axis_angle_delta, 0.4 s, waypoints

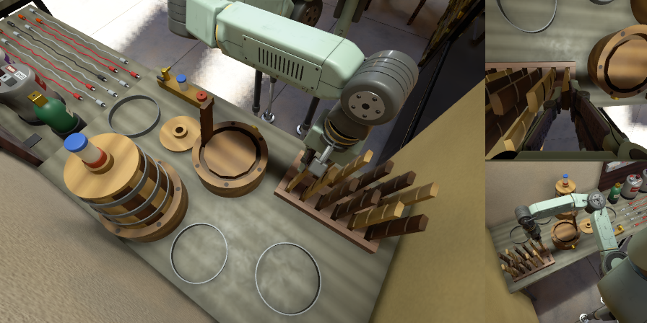R 647 187 185, -2 -10 -99, -18 -98 10, 11. Base. Camera 914 148 652, -41 -19 -89, -41 91 -1

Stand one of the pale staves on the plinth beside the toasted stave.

position: 0.1 -0.7 5.5; rotation: 0.75 -0.12 0.65 1.6; gripper: 0.0
base: 0.0 0.0 0.0
